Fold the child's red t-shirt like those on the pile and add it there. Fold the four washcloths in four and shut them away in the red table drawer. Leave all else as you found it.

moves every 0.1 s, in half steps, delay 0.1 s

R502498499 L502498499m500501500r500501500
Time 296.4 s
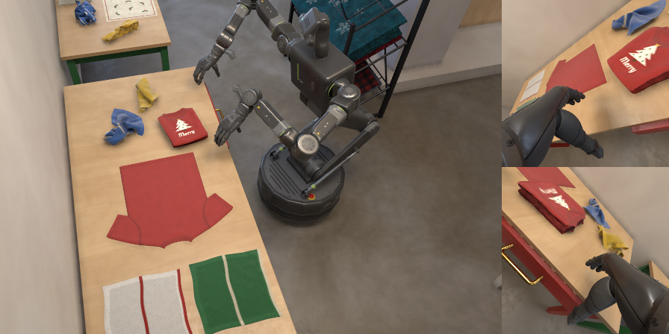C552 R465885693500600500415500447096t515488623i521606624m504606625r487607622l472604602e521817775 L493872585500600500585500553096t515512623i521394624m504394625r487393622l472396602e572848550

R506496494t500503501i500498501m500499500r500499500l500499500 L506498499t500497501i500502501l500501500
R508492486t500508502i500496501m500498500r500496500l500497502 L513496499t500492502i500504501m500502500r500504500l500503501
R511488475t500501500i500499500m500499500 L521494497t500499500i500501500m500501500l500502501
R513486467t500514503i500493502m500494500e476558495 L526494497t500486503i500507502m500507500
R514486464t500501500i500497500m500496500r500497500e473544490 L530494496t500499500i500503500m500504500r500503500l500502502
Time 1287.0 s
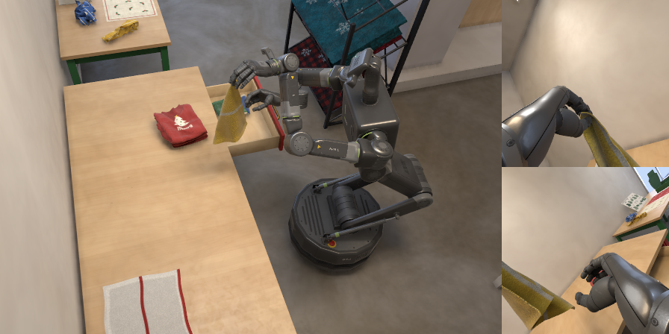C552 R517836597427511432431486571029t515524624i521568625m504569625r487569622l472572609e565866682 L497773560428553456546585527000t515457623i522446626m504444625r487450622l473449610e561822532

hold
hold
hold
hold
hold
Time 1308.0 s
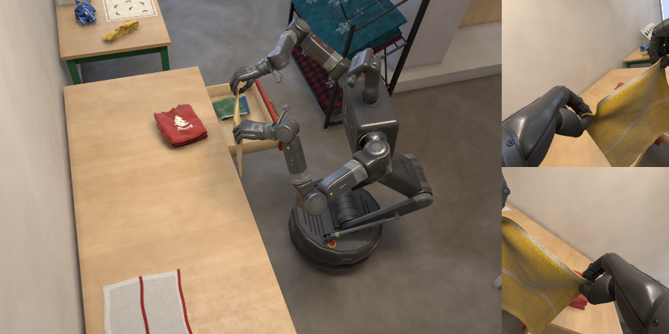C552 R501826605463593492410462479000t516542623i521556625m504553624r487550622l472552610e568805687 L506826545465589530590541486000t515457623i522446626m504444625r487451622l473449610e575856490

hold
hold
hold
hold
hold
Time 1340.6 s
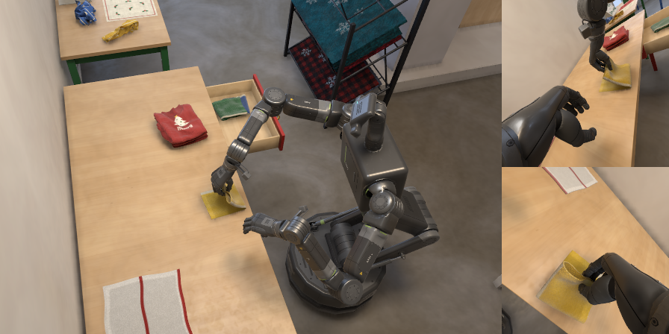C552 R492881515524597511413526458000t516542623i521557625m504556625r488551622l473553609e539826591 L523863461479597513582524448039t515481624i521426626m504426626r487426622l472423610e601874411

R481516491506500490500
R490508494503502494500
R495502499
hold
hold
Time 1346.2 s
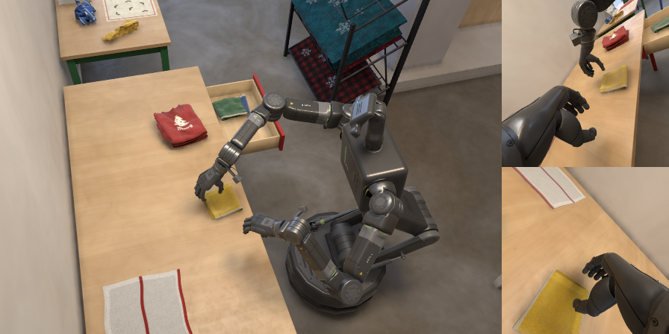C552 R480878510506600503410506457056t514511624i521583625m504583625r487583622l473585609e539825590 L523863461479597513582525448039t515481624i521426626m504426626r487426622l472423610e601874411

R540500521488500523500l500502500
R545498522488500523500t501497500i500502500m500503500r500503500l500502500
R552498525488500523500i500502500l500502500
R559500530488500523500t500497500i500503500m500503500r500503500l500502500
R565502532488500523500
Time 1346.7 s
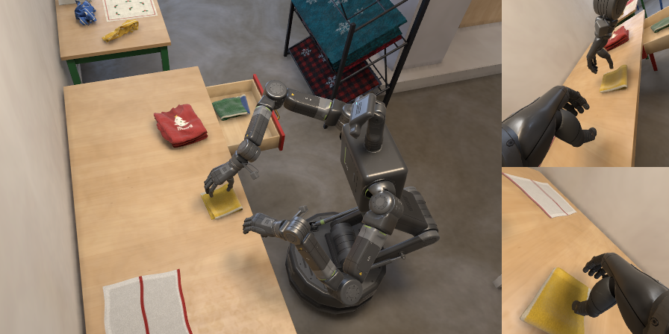C552 R489878515485599493411483458063t515508624i521586625m504586625r487587622l472589609e542825606 L523863461479597513582525448039t515481624i521426626m504426626r487426622l472423610e601874411

R569502534488500523500t500497500i500503500m500503500r500502500l500502499e519516556
R565500532490500522500
R545500522494500513500r500501500
hold
R503498501500500500500
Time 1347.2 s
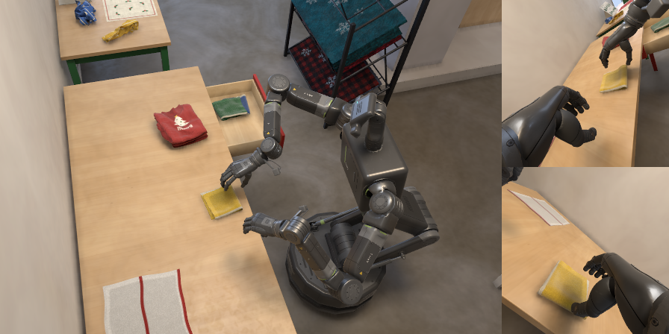C552 R502878521469594485415466460070t515505624i521589625m504589625r487589622l473588609e545828617 L523863461479597513582524448039t515481624i521426626m504426626r487426622l472423610e601874411

hold
hold
R510516506t500497500i500503500m500503500r500503500l499506498
R519538512500502500500i500502500m500502500
R522550515500504500500t500495500i500505500m500505500r500505500l499507497
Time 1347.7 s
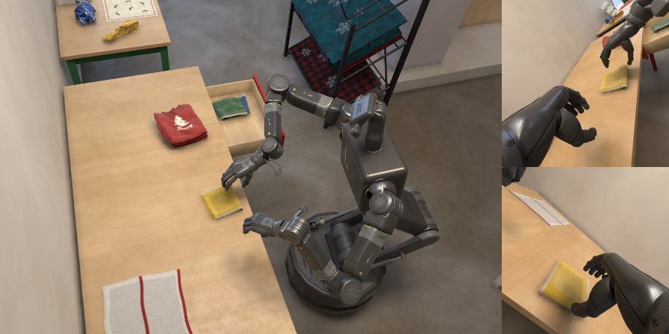C552 R503880521469594485415466460073t515503624i521591626m504591625r487591622l473591609e545831617 L523863461479597513582524448039t515481624i521426626m504426626r487426622l472423610e601874411

R520546511t500497500i500502500m500502500r500502500l500503499
R517542509499504503500t500495500i500505500m500505500r500505500l500504498e499524498
R511540507t500497500i500502500m500502500r500503500
R506534503501502497500i500502500m500503500 L503498501
R503532501503500494500m500501500
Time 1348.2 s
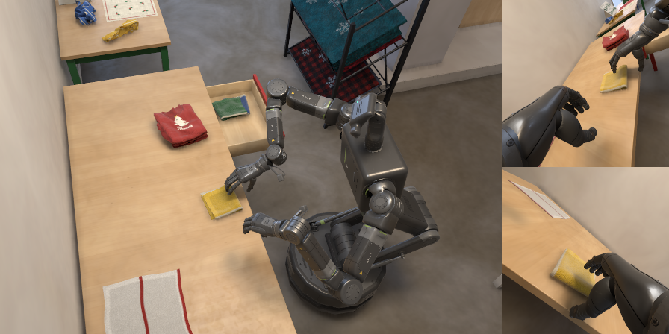C552 R507891524468594486414465462084t515497624i521596626m504596625r487597622l473595607e545837617 L523863461479597513582524448039t515481624i521426626m504426626r487426622l472423610e601874411

R500528500503500494500
R500528500503500494500m501499500l499502499
R500522500502500492500
R500514500503500494500t500503500i500498500m500497500r500498500l499500500
R504506502500500500500i500499500m500499500r500494500l499499501
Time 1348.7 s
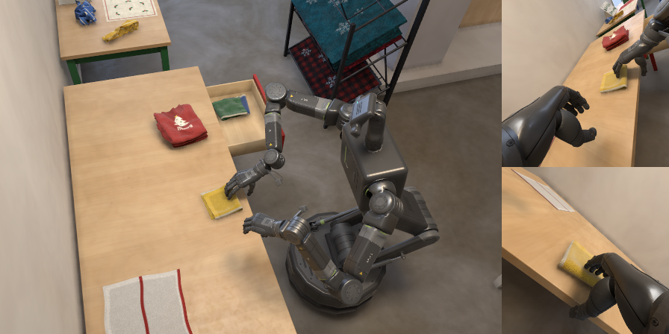C552 R507898523473596488412471462084t515497624i521596626m504596625r487597622l473594607e545839616 L523863461479597513582524448039t515481624i521426626m504426626r487426622l472423610e601874411

R506504503496500509500t500509501i499496500m500498500l499499501
R507504505494500513500t500504500i500496500m500495500r500497500
R510504506494500513500t500504500i500495500r500496500l500497501e504514507
R513502506494500513500t500502499i500495500m500495500r500496500l500497501
R515500505494500513500t500503500i500495500m500495500r500496500l500496500
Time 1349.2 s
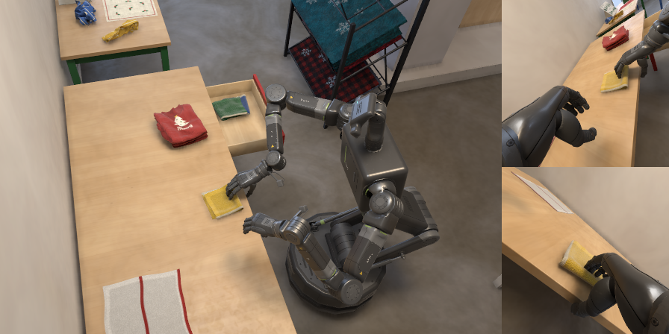C552 R508900524468594486414465463073t515504625i521592625m504592625r487591622l473590609e545842617 L523863461479597513582524448039t515481624i521426626m504426626r487426622l472423610e601874411

R515500505494500513500t500504500i500495500m500495500r500495500l500497500
R516500507495500515500t500505500i500495500m500495500r500495500l500499499
R516502507495500515500i500495500m500495500r500495500l499502499
R516500507494500513500t500504500i500495500m500493500r500495500l499500498
R515500505494500513500t500504500i500495500m500495500r500495500l499497498
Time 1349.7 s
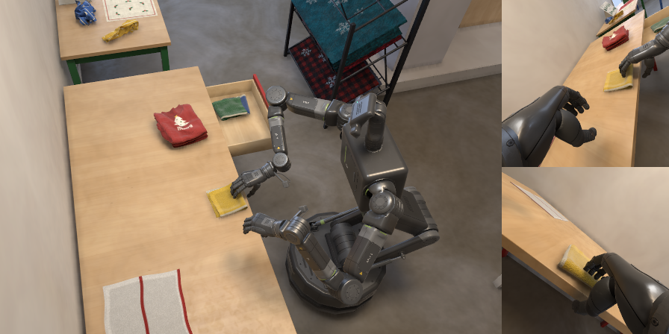C552 R511900525456588481420452465060t515510624i521585625m504585625r487583622l474583611e548848620 L523863461479597513582524448039t515481624i521426626m504426626r487426622l472423610e601874411

R515500505494500513500t500504500i500495500m500495500r500495500l499507498
R515502505493500516500t500504500i500495500m500495500r500495500
R513502506492500518500t500504500i500495500m500495500e506522503
R509500504495500515500t500504500i500495500m500495500
Ri500498500m500499500r500497500l500499500
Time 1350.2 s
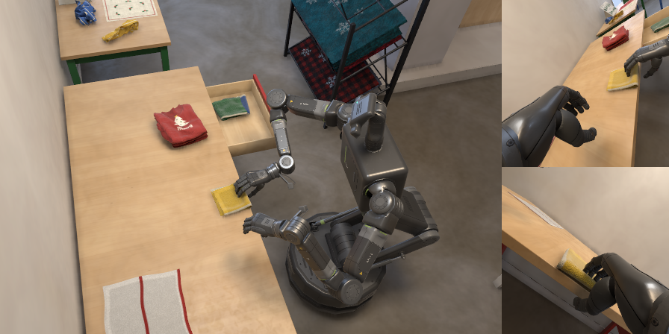C552 R513900526445580476427440468047t515516624i521578625m504578625r487576622l472590609e549853621 L523863461479597513582524448039t515481624i521426626m504426626r487426622l472423610e601874411

Rt500510498i500495499m500497499r500496500
Rt500501500i500499500m500499500r500499500l500495500
Rt500508499i500495500m500497500r500496500l500490500
Rt500496501i500500501m500500501r500502500l500490500
hold
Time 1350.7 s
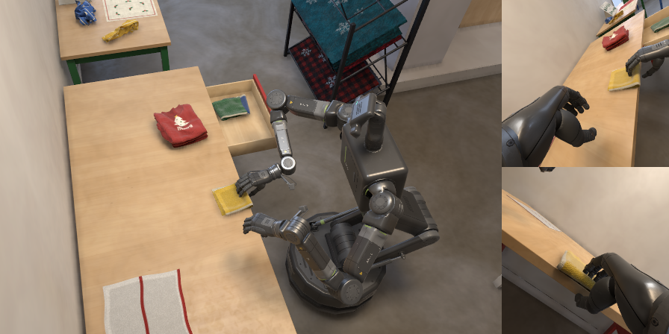C552 R514900526444579475428439468036t515523624i521574625m504575625r487572622l472581609e549853621 L523863461479597513582524448039t515481624i521426626m504426626r487426622l472423610e601874411

R498500501i500501500r500504500
Rr500502500
hold
R501500502
Rm500499499
hold
R504500502498500504500t500503500i500498500r500494500l500494500
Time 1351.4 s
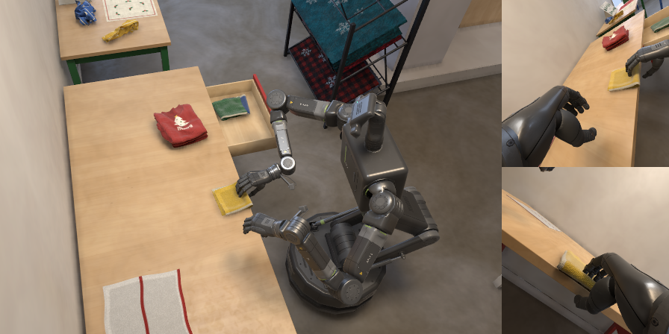C552 R513900526444579475428439468042t515519624i521575626m504575625r487576622l472578609e549853621 L523863461479597513582524448039t515481624i521426626m504426626r487426622l472423610e601874411

R509500504494500513500t500510499i500495499m500497500r500493500l500493500
R512502505492500518500t500503500i500496500m500496500r500497500l500497500
R515504505490500522500t500505499i500496499m500498500r500497499l500497500
R513504506490500522500t500499500i500498500m500499500r500499499l500499500
R513504506490500522500t500501500r500496500l500497500e508526498
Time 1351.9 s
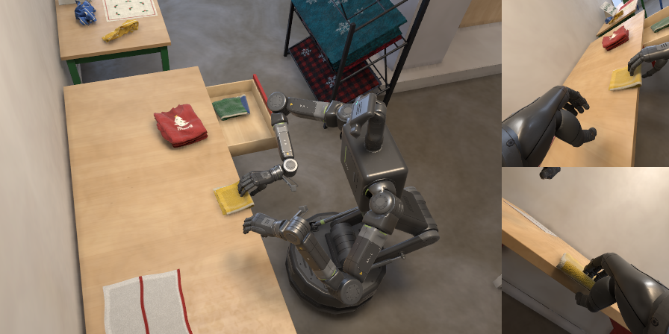C552 R515901527435570471436428472032t515525624i521572625m504573625r487571622l472572609e552860622 L523863461479597513582524448039t515481624i521426626m504426626r487426622l472423610e601874411

R509502504490500522500t500506499i500496500m500498500
R508502502491500524500t500502500m500495500r500498500l500499500
R506502503492500518500t500502500i500495500r500497500l500498500
R506500503494500513500t500500501i500496500m500495500
R503496501495500507500t500502501i500495500m500495500r500496500l500497500
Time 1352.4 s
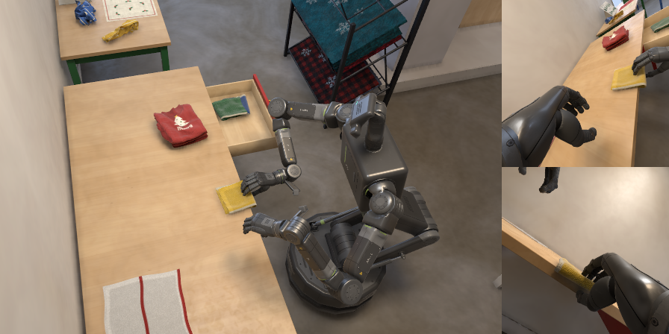C552 R516901527424556467449417477026t515528624i521569625m504569625r487568622l472569609e553864621 L523863461479597513582524448039t515481624i521426626m504426626r487426622l472423610e601874411

R503496501499500505500t500502500i500497500m500499500r500496500l500496500
R503494501499500505500t501511497i499493498m500496499r500495500l500495500
R503494501499500505500t502519494i499488497m500494498r500495500l500495500
R503494501496500505500t502519494i499488497m500493498
R503494501498500504500
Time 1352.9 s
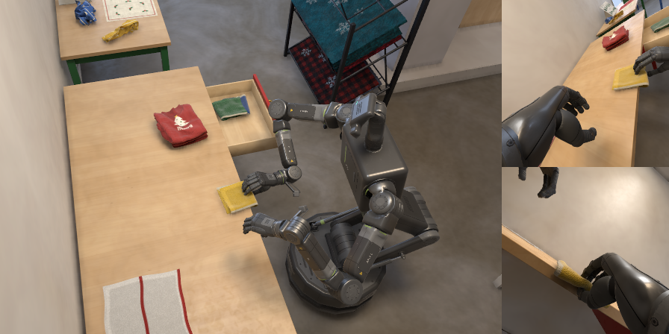C552 R516900527421551466454414480008t517539622i520561625m504564625r487562622l472563609e553866621 L523863461479597513582524448039t515481624i521426626m504426626r487426622l472423610e601874411

R504494502498500504500t500510496i500491497m500495499r501497499l500498500
Rt500510496i500490497r501497499
R504498502t500510496r500497499l500498500
R503498501t500510496m500496498
R503498501t500511496i500489497m500495498r500497500l500499500
R503496501l500499500
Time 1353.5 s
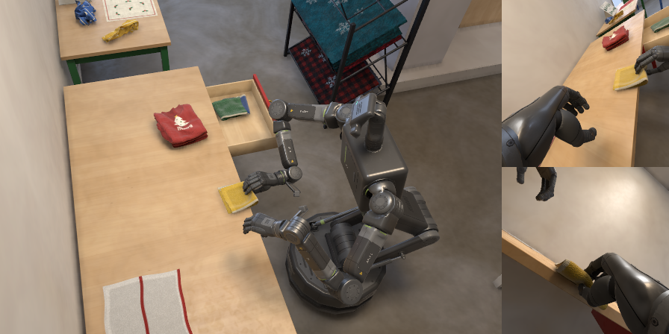C552 R517899527420548465455413481005t517542621i521561625m504561624r487559622l472560609e554866621 L523863461479597513582524448039t515481624i521426626m504426626r487426622l472423610e601874411

Rl500499500
Rt500512495i499488496r500498499l500498500
Rr500498499
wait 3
R500490500502500499500 L503498501
R497478499502500496500e492480502 L504500502
R492462498504500491500e490468503 L506502503
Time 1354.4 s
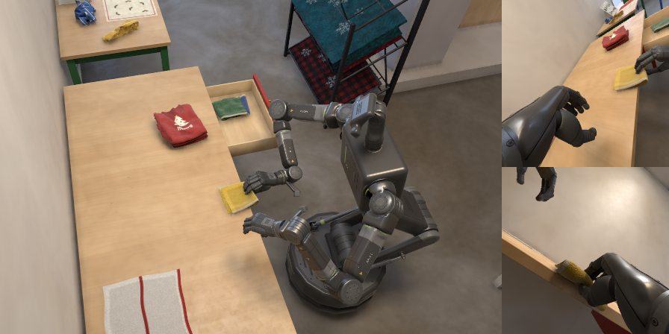C552 R517898527420549465455413480004t517542621i520561625m503560624r487557622l473557609e553865621 L523863461479597513582524448039t515481624i521426626m504426626r487426622l472423610e601874411

R489452497505500488500e490460506 L509504504
R486446496505500488500e491458508 L512502505
R486446496505500488500r500499500 L512502505
R486446496505500488500 L513500506
R485448497506500487500 L515498505
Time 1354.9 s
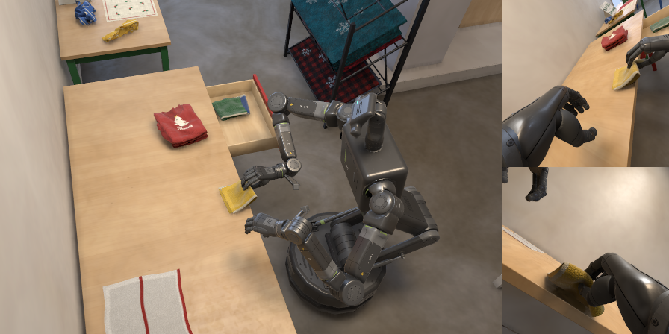C552 R514887526425558467447419477004t517542621i520560625m503560624r487556622l473557609e551855623 L525864462479597513582524448039t515481624i521426626m504426626r487426622l472423610e603875410

R484448500506500487500m501495498 L515496505
R481448504506498487500m501495499e497448511 L516496504
R482448506505498488500e498446513 L517496506
R479448508505498488500t500513495r500499500e501446513 L518496508
R478450510505500488500i500488496e504450514 L518494508
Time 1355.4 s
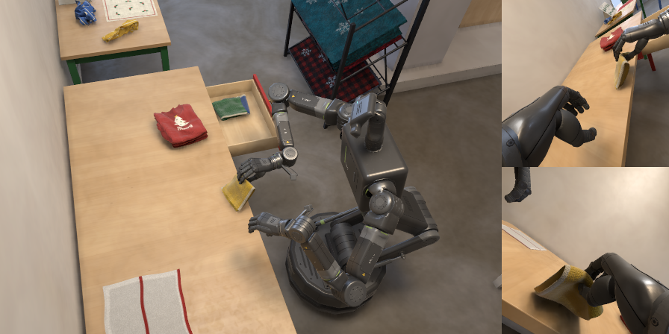C552 R510876526432567470439425473003t517541622i520560625m504559625r487556622l473557609e550845625 L528864463479597513582525448039t515481624i521426626m504426626r487426622l472423610e604875410

R478452510506498490500 L520494507
R483460510506498490500r500499500l500499500 L517494506
R486470508505500493500t500514495m500495498 L515494505
R491482505
hold
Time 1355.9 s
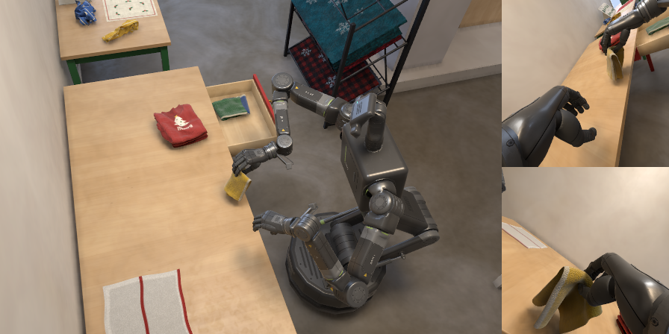C552 R505867529439574472433433469003t518541622i521560625m504559625r487555622l473557609e552835628 L532863464479597513582524448039t515481624i521426626m504426626r487426622l472423610e606875409

R501496502i500487496r500499500
Rt500514494l500499500
hold
Rt499515494m500494498r500499500
hold
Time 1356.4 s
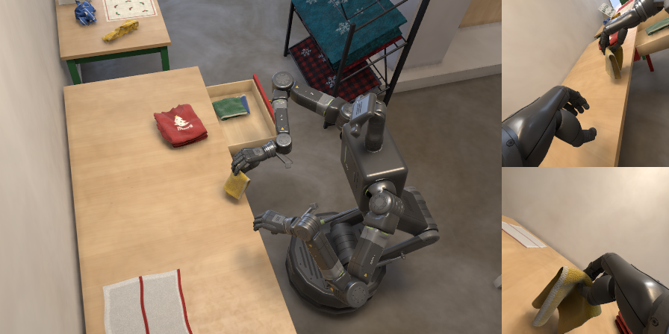C552 R505866529439574473433433469003t518541622i522560626m504559625r487555622l473556609e552835629 L532863464479597513582524448039t515481624i521426626m504426626r487426622l472423610e606875409

R503498501
Rr500498499
hold
Rl500499500
hold
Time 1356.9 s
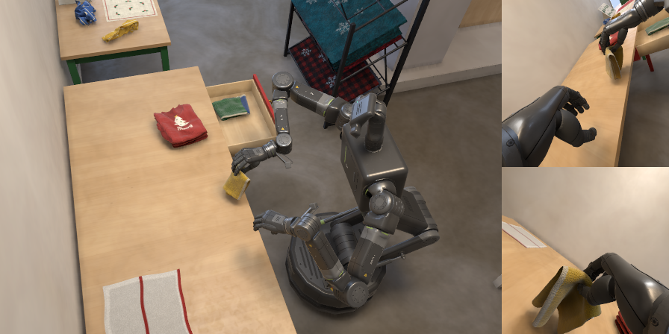C552 R505866529439574473433433469003t518541623i522560626m504558625r487553622l473555609e552835629 L532863464479597513582524448039t515481624i521426626m504426626r487426622l472423610e606875409

hold
R503498501
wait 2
B500498499
B498490497
L502498503 B496478494
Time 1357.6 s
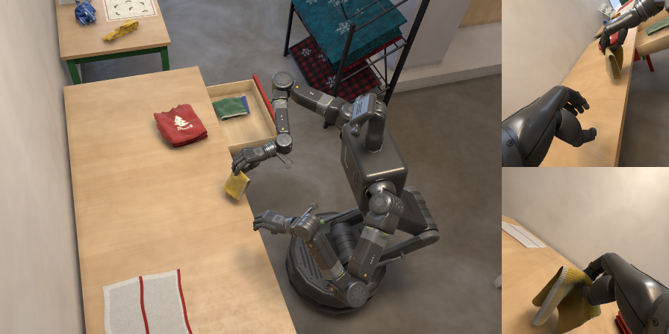C552 R505866530439574473432433469003t518541623i522560626m504558625r487553622l473555609e552835630 L532863465479597514582525448039t515481624i521426626m504426626r487426622l472423610e605875410

R502496508497500499500 B493466490
B491456486
B490447483
B489440482
B487436481
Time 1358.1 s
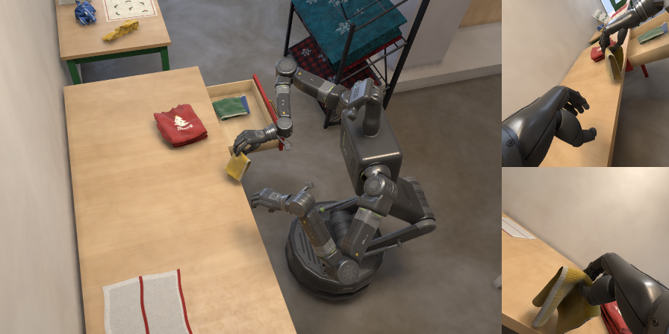C552 R506866562438574476431433473003t518541623i522560626m504558625r487553622l473555609e558835660 L530863496480597514579525443039t515481624i521426626m504426626r487426622l472423610e600875437

B487435480
B487436480
Rt500516494 B488439481
Ri499486495 B489445483
B491453485
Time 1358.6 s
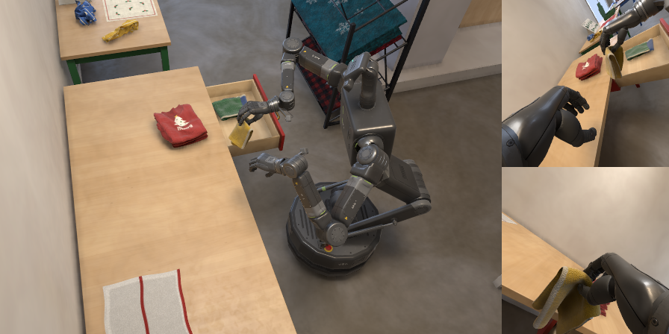C552 R510866606436574480429433478003t518541623i522560626m504559625r487553622l473555609e569835699 L529863538481597515575524438039t515481624i521426626m504426626r487426622l472423610e595875474

B493463489
Rm501494497 B495474492
B497486496
R501498495
hold
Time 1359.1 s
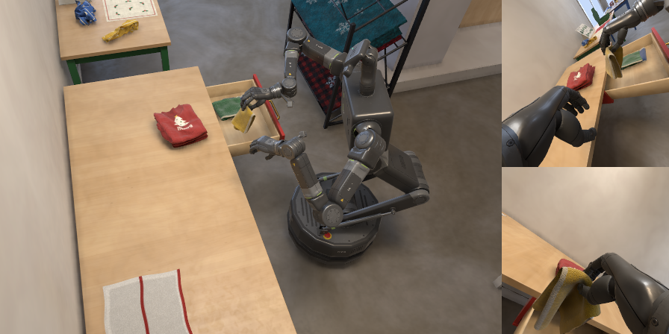C552 R512866622436574481428433480003t518541623i522560626m504559625r487553622l473555609e573835713 L530863554482597516573524436039t515481624i521426626m504426626r487426622l472423610e594875487

hold
hold
R503498505500500500500
hold
hold
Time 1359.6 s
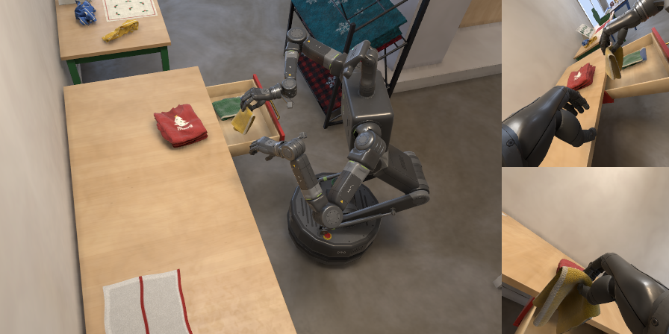C552 R512866621436574482428433480003t518541623i522560626m504559625r487553622l473555609e573835713 L530863553482597516573524436039t515481624i521426626m504426626r487426622l472423610e594875487

hold
hold
hold
hold
hold
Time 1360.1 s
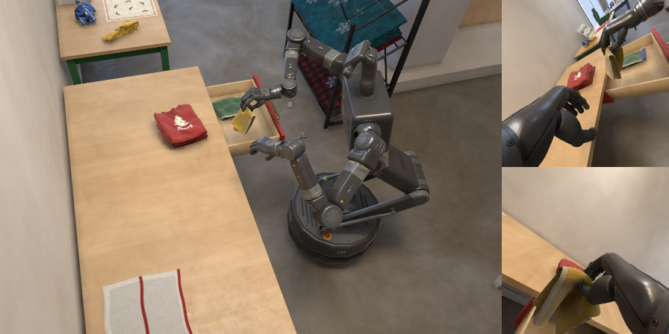C552 R512866621436574482428433480003t518541623i522560626m504559625r487553622l473555609e573835713 L530863553482597516573524436039t515481624i521426626m504426626r487426622l472423610e594875487

hold
hold
hold
hold
hold
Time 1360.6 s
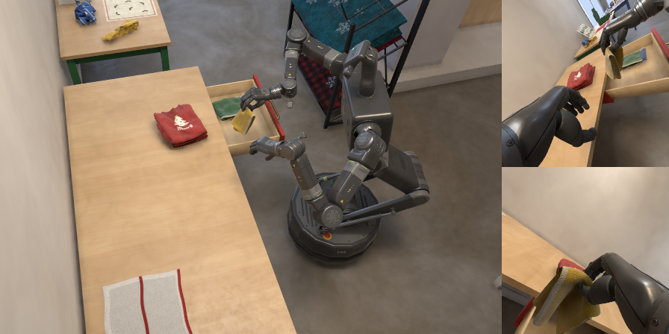C552 R512866621436574482428433480003t518541623i522560626m504559625r487553622l473555609e573835713 L530863553482597516573524436039t515481624i521426626m504426626r487426622l472423610e594875487

hold
hold
hold
hold
hold
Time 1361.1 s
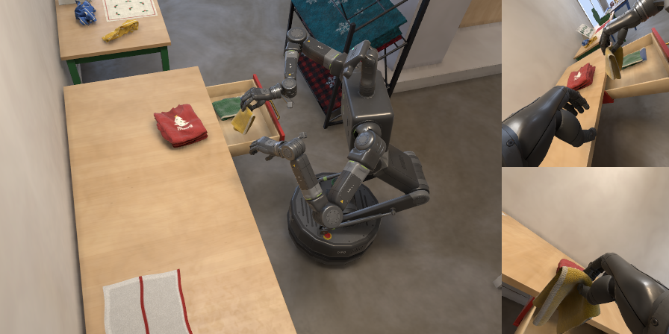C552 R512866621436574482428433480003t518541623i522560626m504559625r487553622l473555609e573835713 L530863553482597516573524436039t515481624i521426626m504426626r487426622l472423610e594875487

R504506511501500495500
R505518525504500486500
R508530542506500478500
R511540551509500472500
R515544554510500469500
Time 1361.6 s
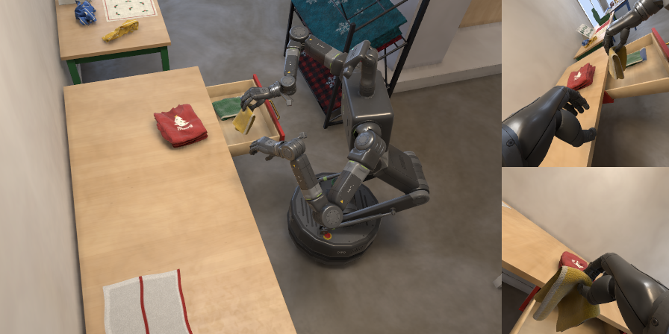C552 R513871626444581484422441478003t518541623i522560626m504559625r487553622l473555609e576834716 L530863553482597516573524436039t515481624i521426626m504426626r487426622l472423610e594875487

R516544551509500467500e530480524
R516542544509502467500
R520540539509502467500
R524540530510500469500m500494498
R527540526508500470500t500517493
